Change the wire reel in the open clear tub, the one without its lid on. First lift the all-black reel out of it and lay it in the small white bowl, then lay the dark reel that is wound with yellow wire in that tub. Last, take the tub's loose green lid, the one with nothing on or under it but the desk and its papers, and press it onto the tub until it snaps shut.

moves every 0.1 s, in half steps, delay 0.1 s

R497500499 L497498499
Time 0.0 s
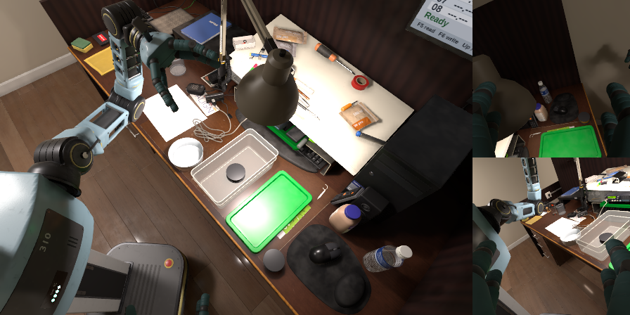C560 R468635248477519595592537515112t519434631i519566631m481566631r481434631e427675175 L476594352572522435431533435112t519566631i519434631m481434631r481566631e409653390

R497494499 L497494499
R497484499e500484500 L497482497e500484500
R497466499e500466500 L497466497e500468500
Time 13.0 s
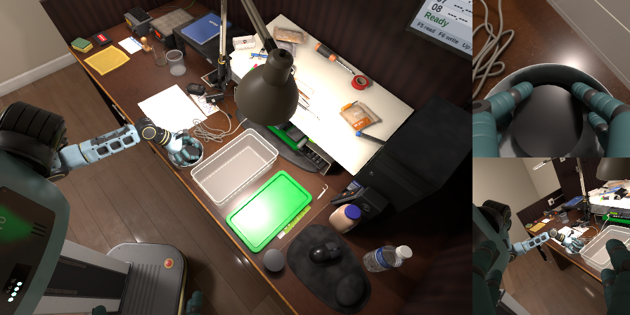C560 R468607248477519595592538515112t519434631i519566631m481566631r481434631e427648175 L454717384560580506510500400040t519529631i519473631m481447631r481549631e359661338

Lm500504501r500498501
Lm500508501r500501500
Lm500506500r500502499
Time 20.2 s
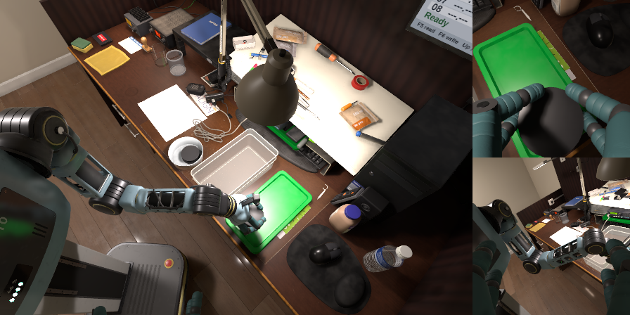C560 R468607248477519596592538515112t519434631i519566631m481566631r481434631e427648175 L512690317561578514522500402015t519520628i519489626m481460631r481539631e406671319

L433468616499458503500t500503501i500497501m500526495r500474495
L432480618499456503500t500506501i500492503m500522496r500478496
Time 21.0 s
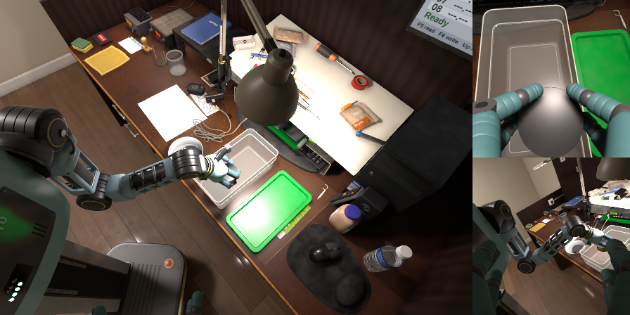C560 R468607248477519595592538515112t519434631i519566631m481566631r481434631e427648175 L493687350549580536560500420020t519522629i519486627m481460631r481539631e396672322

Lt500501500i500499501m500527495r500473495
Lt500509503i500483505m500513500r500489500
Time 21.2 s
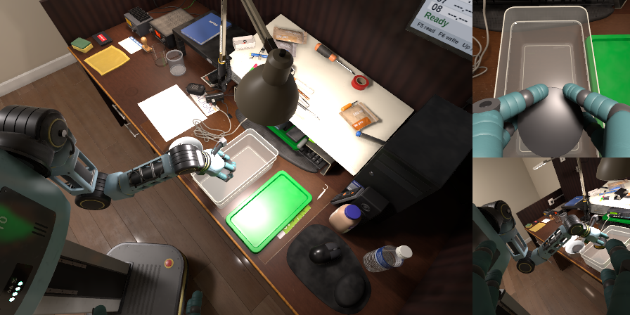C560 R468607248477519595592538515112t519434631i519566631m481566631r481434631e427648175 L489687356545580539566500425014t519520628i519489626m481460631r481539631e394672323

Li500483505m500515500r500487500
Lm500518499r500484499
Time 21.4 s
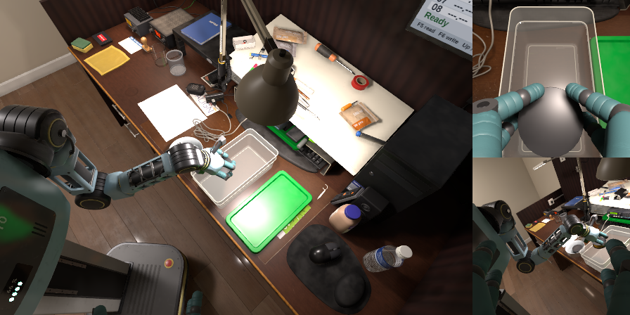C560 R468607248477519595592538515112t519434631i519566631m481566631r481434631e427648175 L489688356545580540566500425032t519526631i519478630m481460632r481540632e394672323

Lm500520498r500481498
Lm500522497r500479497
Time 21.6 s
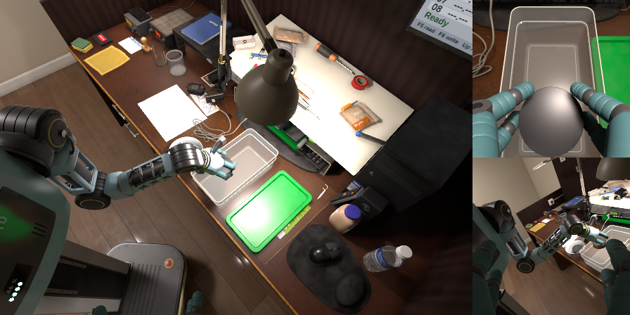C560 R468607248477519595592538515112t519434631i519566631m481566631r481434631e427648175 L489688356545580540566500425039t519528631i519473631m481461632r481540632e394672323

Lm500524496r500477497
Li500499500m500526496r500474496
Lm500528495r500472495
Lm500529494r500471495
Lm500531493r500469494
Lm500533492r500467493
Lm500535491r500465492
Lm500537490r500463491
Lm500538489r500461489
Lm500540488r500460488
Lm500542487r500458487
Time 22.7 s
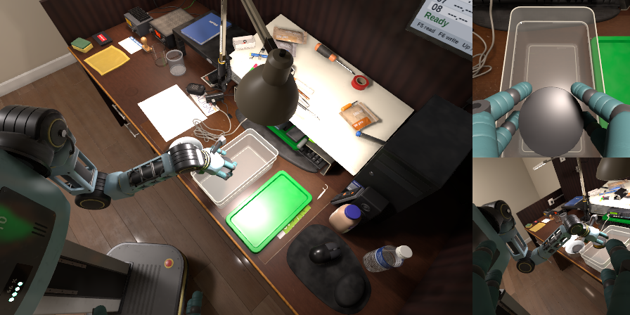C560 R468607248477519595592538515112t519434631i519566631m481566631r481434631e427648175 L489688356545580540566500425040t519528631i519472631m481461632r481539632e394672323

Lm500543485r500456486
Lm500545484r500455485
Lm500546484r500453484
Lm500547483r500452483
Lm500548483r500451483
hold
Lr500451482
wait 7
L505522507
L512548515
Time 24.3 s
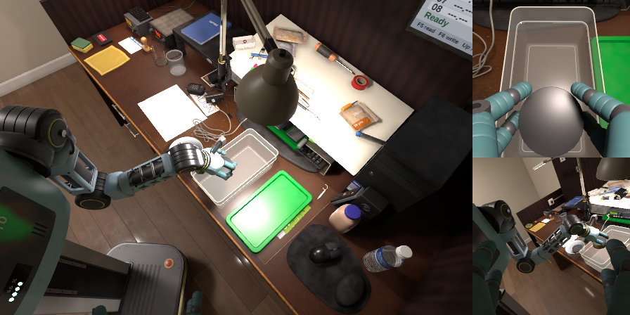C560 R468607248477519595592538515112t519434631i519566631m481566631r481434631e427648175 L489688356545580540566500425040t519528631i519472631m481461632r481539632e394672323

L519576523
L522592524
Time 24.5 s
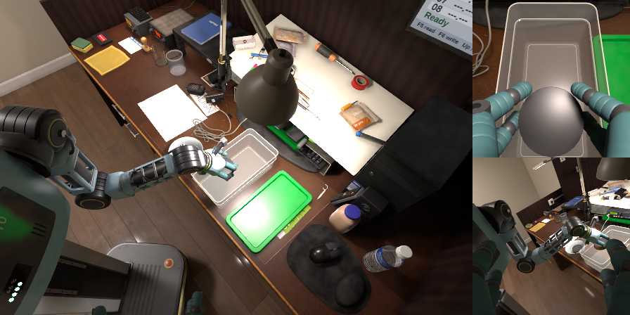C560 R468607248477519596592538515112t519434631i519566631m481566631r481434631e427648175 L491694358545580540566500425040t519528631i519472631m481461632r481539632e394672323

L522596524e505502513
L518592519499498498500e508502514
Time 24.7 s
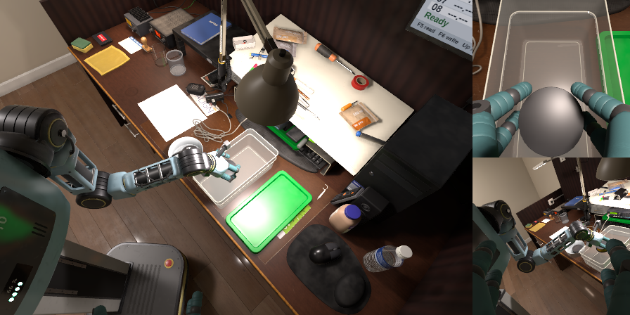C560 R468607248477519596592538515112t519434631i519566631m481566631r481434631e427648175 L493700360545580540566501425040t519528631i519472631m481461632r481539632e394672324

L515580516
L511568513
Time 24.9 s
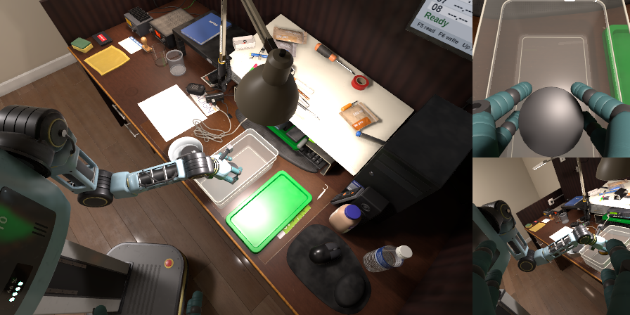C560 R468608248477519595592538514112t519434631i519566631m481566631r481434631e427648175 L495709361545580541567500426040t519528631i519472631m481461632r481539632e395672325

L508552510
L505538509
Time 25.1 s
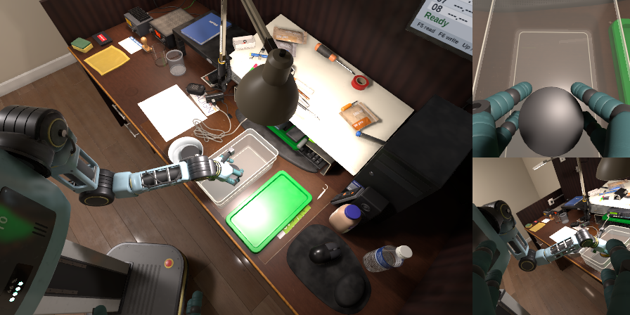C560 R468607248477519595592538514112t519434631i519566631m481566631r481434631e427648175 L496714362545580541567500426040t519528631i519472631m481461632r481539632e396672326

L502522506
L501510502
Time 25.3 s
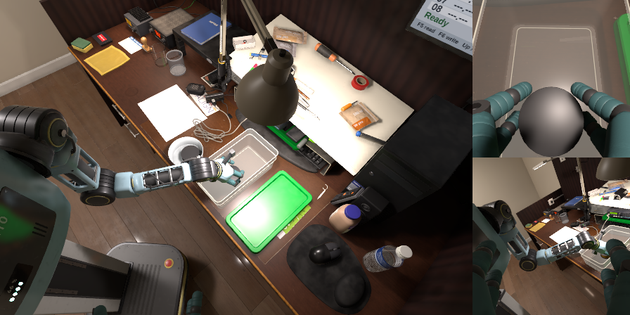C560 R468607248477519595592538515112t519434631i519566631m481566631r481434631e427648175 L496716363545580541567500426040t519528631i519472631m481461632r481539632e396672326

hold
hold
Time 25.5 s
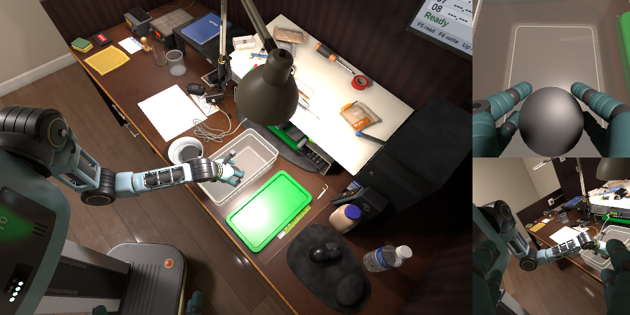C560 R468607248477519595592538515112t519434631i519566631m481566631r481434631e427648175 L496717363545580541567500426040t519528631i519472631m481461632r481539632e396672326

hold
Lt500509500i500491500m500527495r500473495
Lt500520500i500489501m500488499r500512499
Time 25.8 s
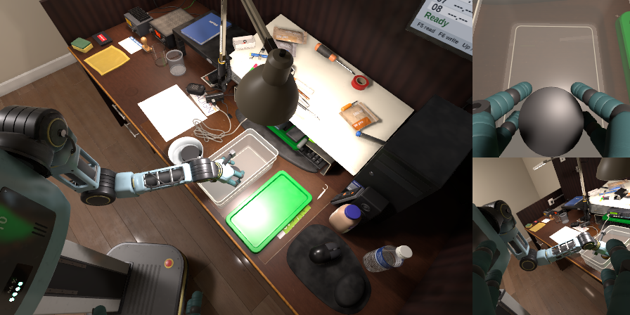C560 R468607248477519595592538515112t519434631i519566631m481566631r481434631e427648175 L496717363545580541567500426041t519528631i519472631m481461632r481539632e396672326

Lt500520500i500489501
Li500488500m500488499r500512499
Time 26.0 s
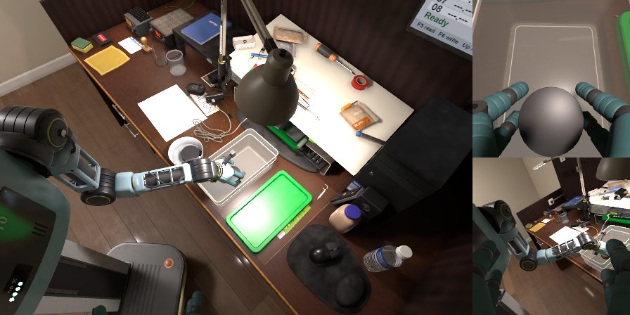C560 R468607248477519595592538515112t519434631i519566631m481566631r481434631e427648175 L497717363545580540567500426061t519542632i519464632m481458632r481542632e396672326

Li500488499m500491499r500509499
Li500490499m500497500r500503500
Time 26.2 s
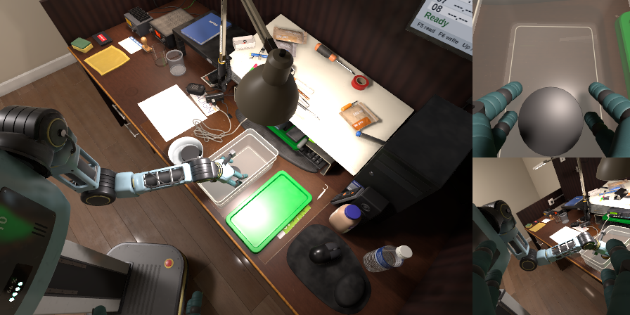C560 R468607248477519595592538515112t519434631i519566631m481566631r481434631e427648175 L497717363545580540567500426075t519549631i519458632m481450631r481550631e397672326

Lm500501500r500499500
Lr500498500
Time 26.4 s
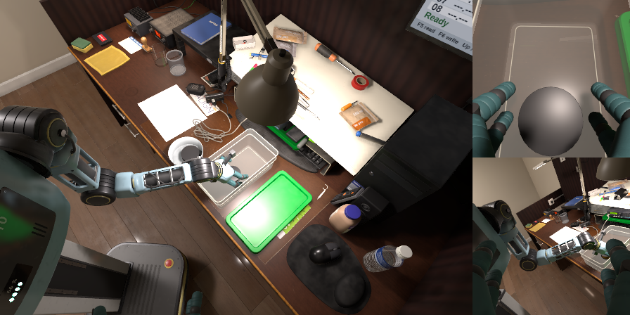C560 R468607248477519595592538515112t519434631i519566631m481566631r481434631e427648175 L497717363545580540567500426082t519550631i519452631m481448631r481552631e397672326

hold
hold
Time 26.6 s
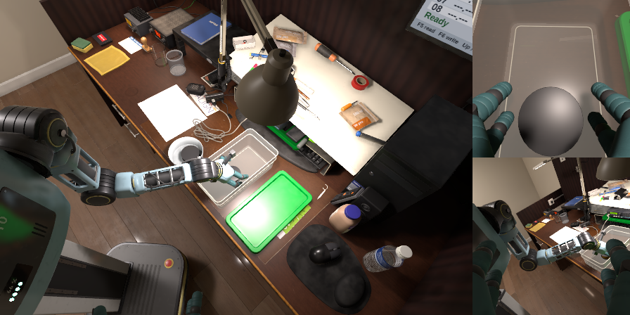C560 R468607248477519595592538515112t519434631i519566631m481566631r481434631e427648175 L497717363545580540567500426083t519550631i519451631m481449631r481550631e397672326

L492470495t500505500i500495500m500496500r500504500
L485440489
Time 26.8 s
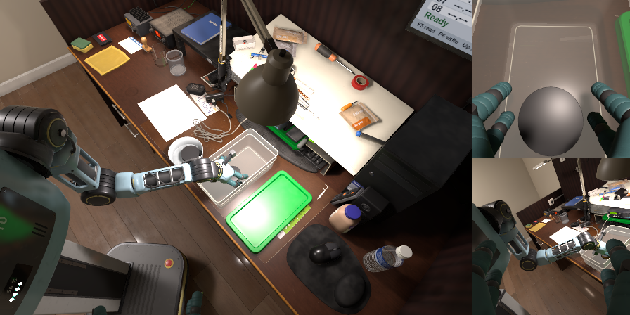C560 R468607248477519595592538515112t519434631i519566631m481566631r481434631e427648175 L496717363545580541567500426084t519550631i519450631m481450631r481550631e397672326

L478404481r500504500e488500492
L475384475e493500492
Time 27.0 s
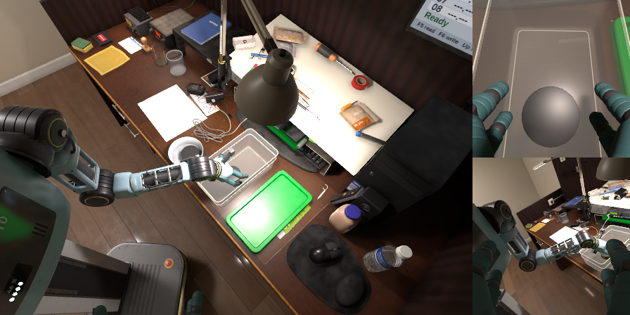C560 R468608248477519595592538515112t519434631i519566631m481566631r481434631e427648175 L495709361545580540567500426092t519554631i519446631m481446631r481553631e395672325

L482380469
L496388461
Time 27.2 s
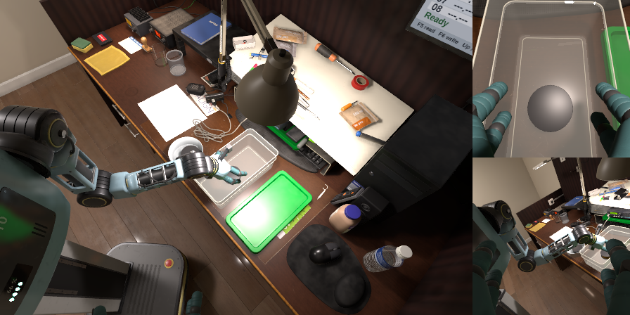C560 R468607248477519595592538515112t519434631i519566631m481566631r481434631e427648175 L493700359545580540567500426093t519555631i519446631m481446631r481554631e395672324

L523414448
L553440437502500499500
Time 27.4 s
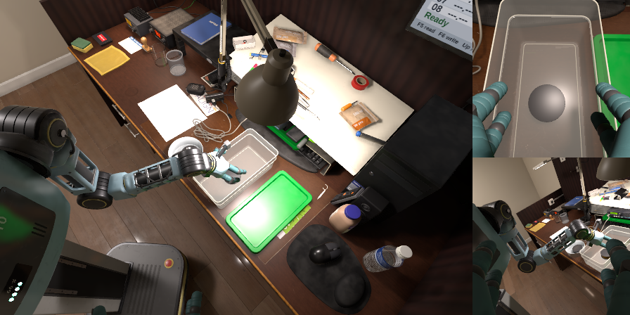C560 R468607248477519595592538515112t519434631i519566631m481566631r481434631e427648175 L494692356545580540567500426093t519555631i519446631m481446631r481554631e397672322

L580468424
L598486415e590482472
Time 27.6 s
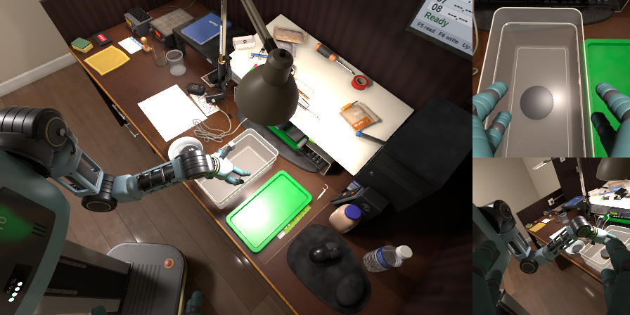C560 R468607248477519595592538515112t519434631i519566631m481566631r481434631e427648175 L500689350545579541567500426093t519555631i519446631m481446631r481554631e403671320

L605498411503502497500e593476473
L607508410e591470474
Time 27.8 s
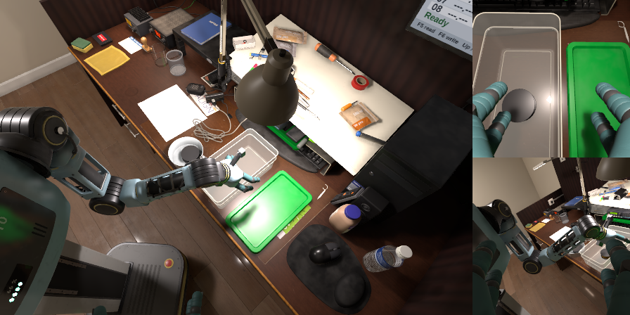C560 R468607248477519596592538515112t519434631i519566631m481566631r481434631e427648175 L506688345545579541567500426093t519555631i519446631m481446631r481554631e407670319

L601530412
L591552420501502497500
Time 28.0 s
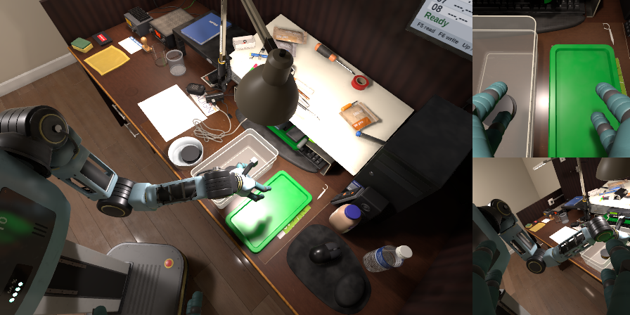C560 R468607248477519596592538515112t519434631i519566631m481566631r481434631e427648175 L517690336546578542567501426093t519555631i519446631m481446631r481554631e418667316

L569572435
L548578452
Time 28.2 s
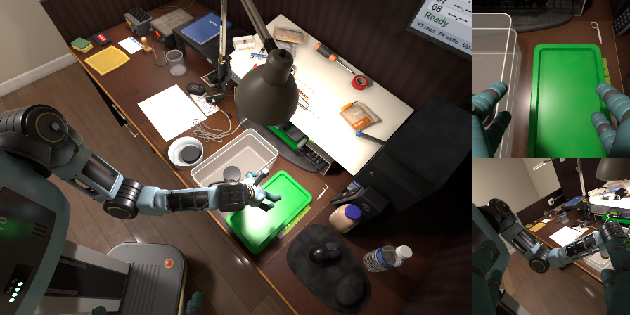C560 R468608248477519596592538514112t519434631i519566631m481566631r481434631e427648175 L524695330546578542567501426093t519555631i519446631m481446631r481554631e423664314

L523560472
L510534486
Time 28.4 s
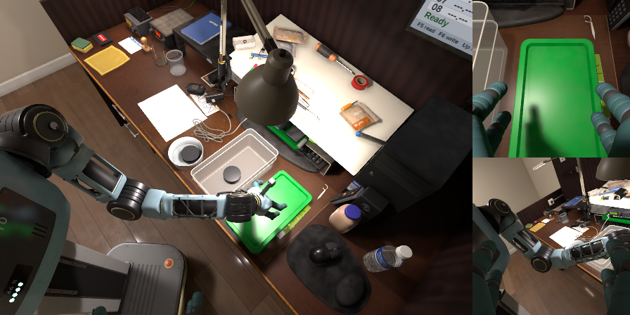C560 R468608248477519596592538515112t519434631i519566631m481566631r481434631e427648175 L527701327546578542567501425093t519555631i519446631m481446631r481554631e425663313

hold
hold
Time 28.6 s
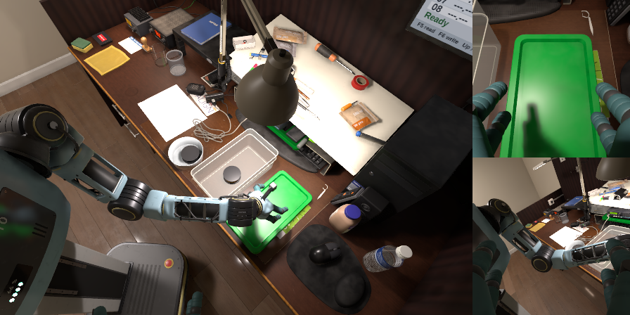C560 R468607248477519596592538515112t519434631i519566631m481566631r481434631e427648175 L527703326546578542566501425093t519555631i519446631m481446631r481554631e425663313

L498502501
hold
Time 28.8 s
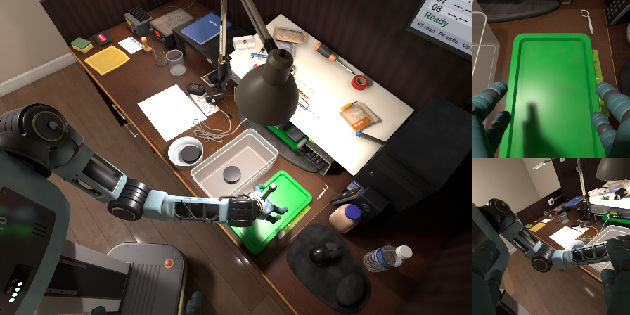C560 R468607248477519596592538515112t519434631i519566631m481566631r481434631e427648175 L527703326547578542566500425093t519555631i519446631m481446631r481554631e425663313

L499504503
L502520506
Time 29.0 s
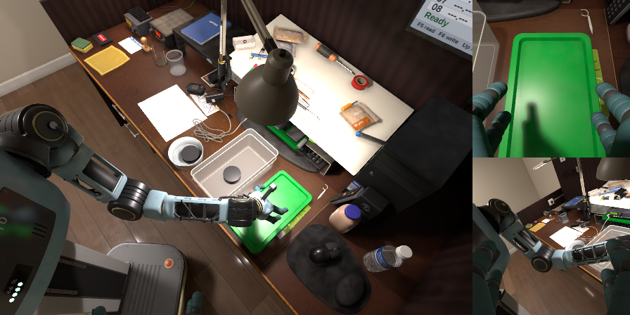C560 R468608248477519596592538515112t519434631i519566631m481566631r481434631e427648175 L527703326547578542566500425093t519555631i519446631m481446631r481554631e425663313

L508538510499498498500
L512554515
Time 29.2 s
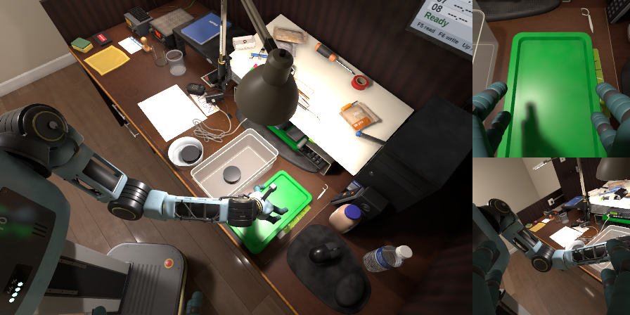C560 R468607248477519596592538515112t519434631i519566631m481566631r481434631e427648175 L528705327547578542566500425093t519555631i519446631m481446631r481554631e426663313

L513560517
L512556515
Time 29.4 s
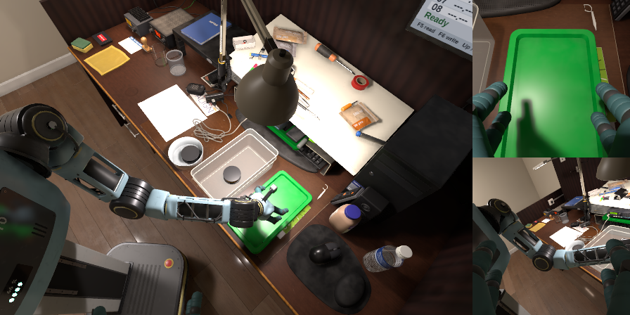C560 R468607248477519596592538515112t519434631i519566631m481566631r481434631e427648175 L529710328547578542567500426093t519555631i519446631m481446631r481554631e427662314

L509548514
L506540510
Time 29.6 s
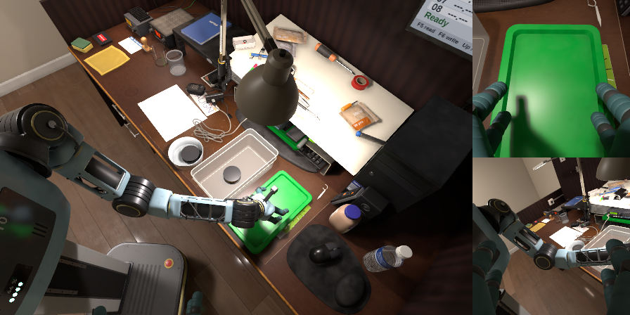C560 R468607248477519596592538515112t519434631i519566631m481566631r481434631e427648175 L530714329547578542567500426093t519555631i519446631m481446631r481554631e428662315

L505530507
L502518506
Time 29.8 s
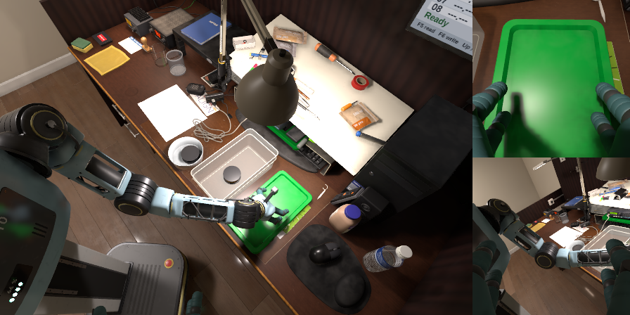C560 R468607248477519596592538515112t519434631i519566631m481566631r481434631e427648175 L531718329547578542567500426093t519555631i519446631m481446631r481554631e430661316

hold
hold
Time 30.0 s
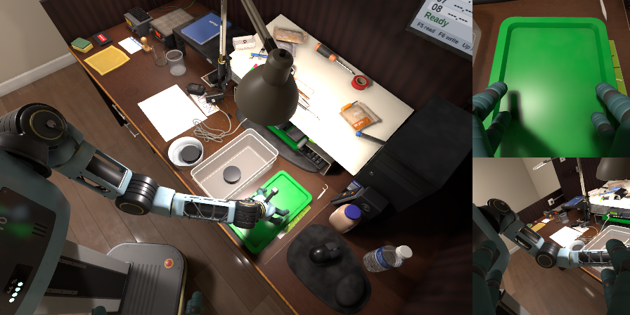C560 R468607248477519596592537515112t519434631i519566631m481566631r481434631e427648175 L531718330547578542567499426093t519555631i519446631m481446631r481555631e430661316

hold
hold
L498506501t500509500i500490500m500489500r500510500
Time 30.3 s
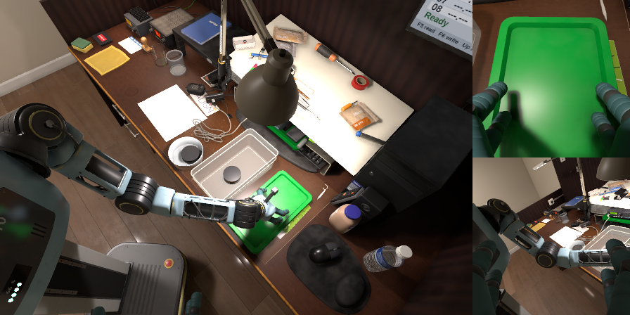C560 R468607248477519596592537515112t519434631i519566631m481566631r481434631e427648175 L531718330547578542567499426093t519555631i519446631m481446631r481555631e431661316

Lm500487499r500512499
Lm500487499r500513499
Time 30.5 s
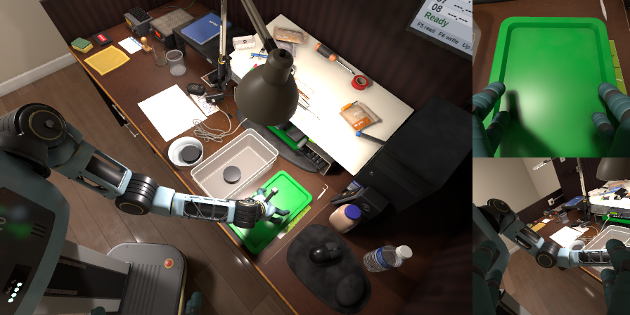C560 R468607248477519596592537515112t519434631i519566631m481566631r481434631e427648175 L531718329547578542567499426107t519562632i519439631m481440632r481560631e431661316

L499504503m500491498r500509499
L499502503m500491497r500510498
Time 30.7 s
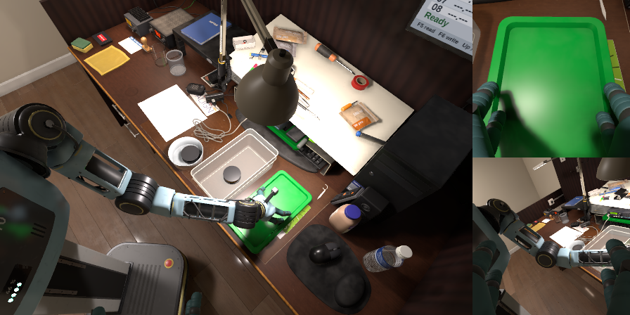C560 R468607248477519596592537515112t519434631i519566631m481566631r481434631e427648175 L531718329547578542567499426112t519564631i519436631m481439633r481561633e431661316

L499498503m500490496r500510496
L499482503r500511495
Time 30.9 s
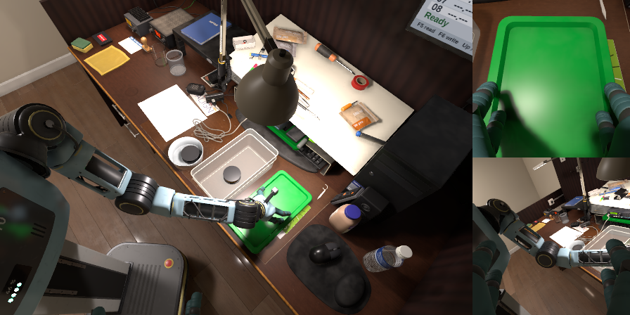C560 R468607248477519596592537515112t519434631i519566631m481566631r481434631e427648175 L531718329547578541567499425112t519564631i519436631m481439633r481561634e431661316

L499460503m500489495
L498428501502500499500m500488495r500512495
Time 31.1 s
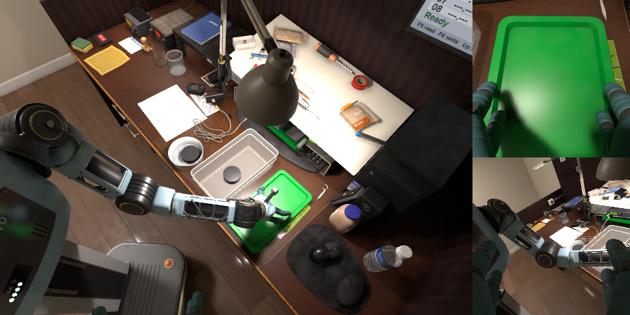C560 R468608248477519595591538515112t519434631i519566631m481566631r481434631e427648175 L531716330547578542567500426112t519564631i519436631m481439633r481561633e430661316

L496402500m500487494r500512494e494502496
L497386499e500498496
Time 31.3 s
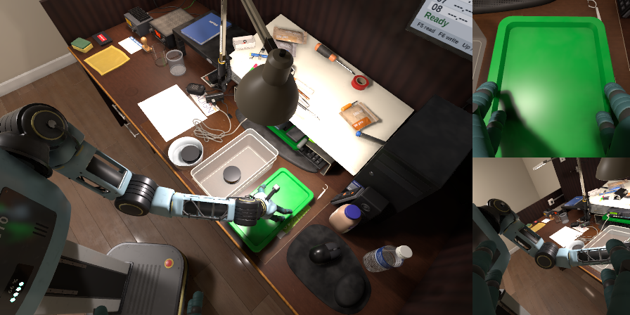C560 R468607248477519595592538515112t519434631i519566631m481566631r481434631e427648175 L531710330547578542567500425112t519564631i519436631m481439633r481561633e429662315

L498380501m500487494r500513494
L492384507m500486494r500514494
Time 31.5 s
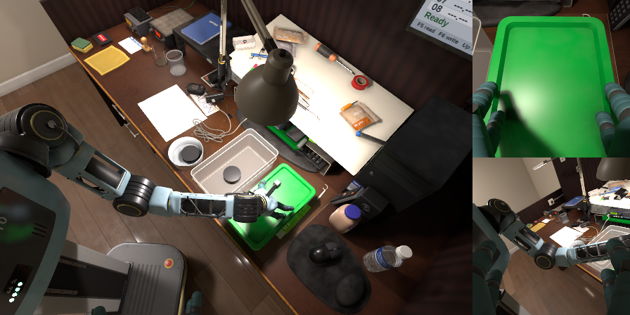C560 R468607248477519596592538515112t519434631i519566631m481566631r481434631e427648175 L531700330547578542567500425112t519564631i519436631m481439632r481561632e429661315

L482394520
L462420540r500515493
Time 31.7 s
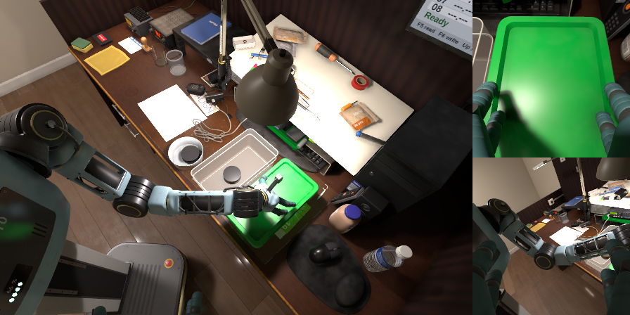C560 R468608248477519596591538515112t519434631i519566631m481566631r481434631e427648175 L530691330547578542567500425112t519564631i519436631m481439632r481561632e429661314

L444448562m500485493r500516493
L429476578m500484493
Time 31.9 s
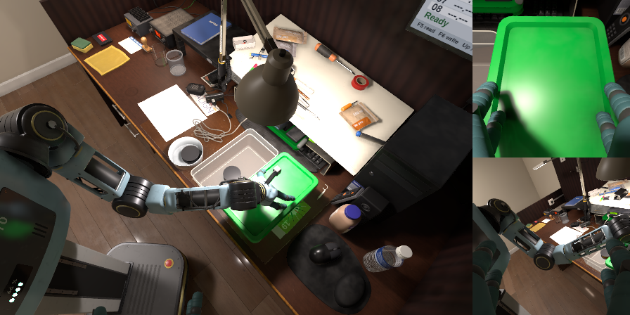C560 R468607248477519596592538515112t519434631i519566631m481566631r481434631e427648175 L527686334547578542567500425112t519564631i519436631m481439632r481561632e426663315

L422490588r500516493
L419498591m500483493r500517493e438532539
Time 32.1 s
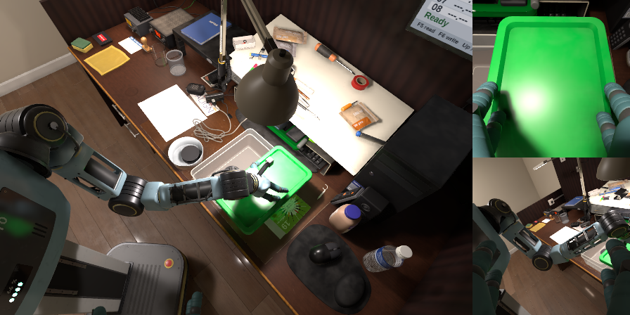C560 R468607248477519595592538515112t519434631i519566631m481566631r481434631e427648175 L521685341548578542566499425112t519564631i519436631m481439632r481561632e422666317

L419500591503500501500m500482492r500518492
L428502581
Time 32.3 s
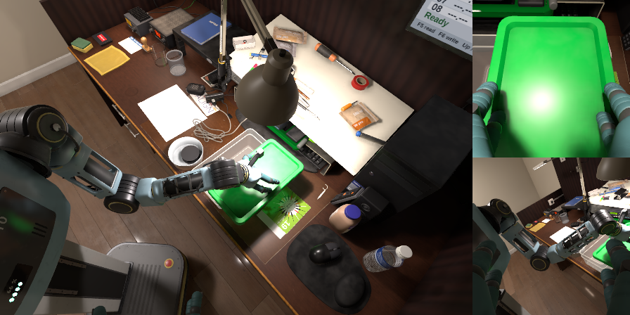C560 R468607248477519595592538515112t519434631i519566631m481566631r481434631e427648175 L515685348548578542566500425112t519564631i519436631m481439632r481561632e416668320

L440500566
L461500543m500481491r500519491
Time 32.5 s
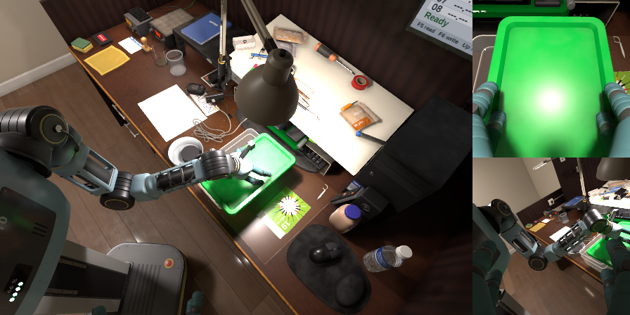C560 R468607248477519595592538515112t519434631i519566631m481566631r481434631e427648175 L509686354548577542566500425112t519564631i519436631m481439632r481561632e412670323

Lm500480491
Lr500520491
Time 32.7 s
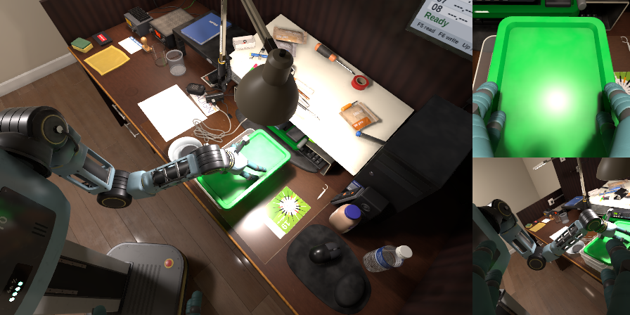C560 R468607248477519595592538515112t519434631i519566631m481566631r481434631e427648175 L507686357547577542566500425112t519564631i519436631m481439632r481561632e410670324

Lm500479490r500521491
hold
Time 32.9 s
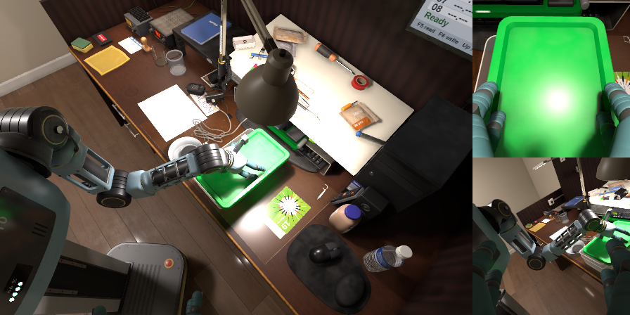C560 R468607248477519595592538515112t519434631i519566631m481566631r481434631e427648175 L507686357547577542566500425112t519564631i519436631m481439632r481561632e410670324

Lr500522490
L494498502m500478489
L486504514m500477489r500523489
